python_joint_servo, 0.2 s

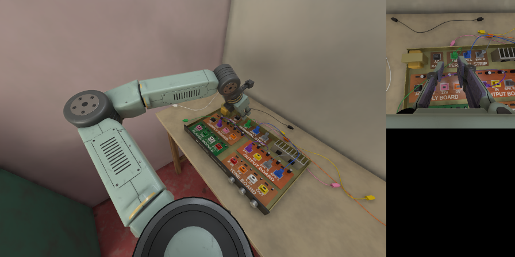R joints -48 101 81 121 88 57 -20, 703 -216 134, 33 -49 -81, -83 -55 0, 30. Torso joints 621. Base. Camera 235 0 548, 67 0 -75, 0 -100 0
arm.servo_j([-0.840, 1.760, 1.419, 2.103, 1.539, 1.003, -0.355])
arm.gripper.move(0.030)
torso.move(0.621)
base.move(0.000, 0.000, 0.000)

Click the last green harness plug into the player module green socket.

arm.servo_j([-0.808, 1.815, 1.382, 1.915, 1.294, 1.222, -0.079])
